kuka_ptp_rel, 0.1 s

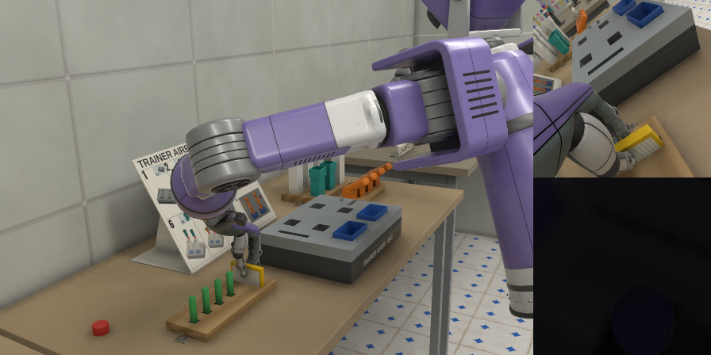R joints 91 43 -32 62 92 -115 -86, 528 -309 242, 0 0 -100, -26 97 0, 62, tips 15 8 125, 24 85 126, 6 85 126, -10 40 66. L joints 101 68 -102 95 118 -39 -65, 462 263 52, 0 -1 -100, -34 94 0, 7, tips 15 -35 124, 24 -57 126, 6 -57 125, -10 -40 64. Torso joints 409. Base. Camera -437 885 563, 77 -58 -27, -62 -79 -4

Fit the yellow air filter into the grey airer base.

R: GRIP(62.8)
L: PTP_REL {A1 0.51, A2 0.35, A3 0.11, A4 0.52, A5 -0.30, A6 -0.44, A7 0.60}
L: GRIP(0.0)
L: SET_ring({ring_x 0.0, ring_y -0.4, ring_z -1.7})
